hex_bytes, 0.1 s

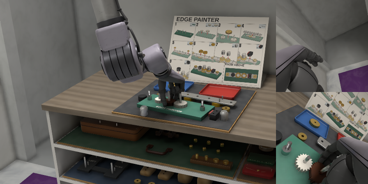R 79 556 1344, 0 100 0, 58 0 82, 43, tips 15 17 124, 23 75 125, 5 75 125, -11 40 66, -27 38 59. L -717 369 1671, 0 100 0, -11 0 -99, 96, tips 15 12 123, 26 -105 124, 5 -106 125, -16 -106 122, -40 -102 103. Base. Camera 599, -2 36 93, 100 7 0

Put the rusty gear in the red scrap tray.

800800800800800800BBE80E85C7D88007D67F18007D57ED800800800800800800800800800800800800000800800800800800800800800800800800800800800800800800800
